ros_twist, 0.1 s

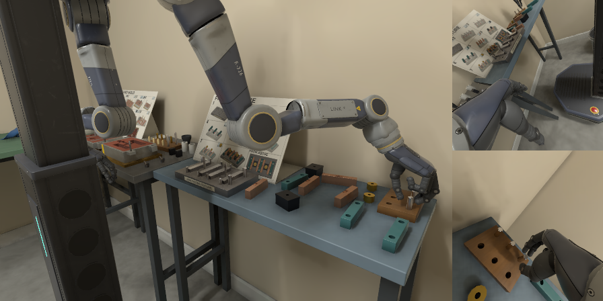R 493 -532 877, 0 0 -100, 27 -96 0, 22, tips 15 29 124, 24 66 125, 6 65 125, -10 40 66, -22 39 60. L 53 321 837, 0 0 -100, -70 71 0, 96, tips 15 12 123, 21 -106 124, 4 -106 125, -13 -107 122, -28 -104 102. Base. Camera -251 -640 1203, 68 67 -30, 69 -72 -4

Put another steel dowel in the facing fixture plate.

right_twist: {linear: {x: -0.003, y: -0.002, z: -0.017}, angular: {x: 0.00, y: 0.00, z: 0.00}}
right_gripper: {position: 0.021}
right_thumb: {thumb_x: 0.000, thumb_y: 0.000, thumb_z: 0.000}
right_index: {index_x: 0.000, index_y: 0.000, index_z: 0.000}
right_middle: {middle_x: 0.000, middle_y: 0.000, middle_z: 0.000}
right_ring: {ring_x: 0.000, ring_y: 0.000, ring_z: 0.000}
right_little: {little_x: 0.000, little_y: 0.000, little_z: 0.000}
left_twist: {linear: {x: 0.000, y: 0.000, z: 0.000}, angular: {x: 0.00, y: 0.00, z: 0.00}}
left_gripper: {position: 0.096}
left_thumb: {thumb_x: 0.000, thumb_y: 0.000, thumb_z: 0.000}
left_index: {index_x: 0.000, index_y: 0.000, index_z: 0.000}
left_middle: {middle_x: 0.000, middle_y: 0.000, middle_z: 0.000}
left_ring: {ring_x: 0.000, ring_y: 0.000, ring_z: 0.000}
left_little: {little_x: 0.000, little_y: 0.000, little_z: 0.000}
cmd_vel: {linear: {x: 0.000, y: 0.000}, angular: {z: 0.00}}
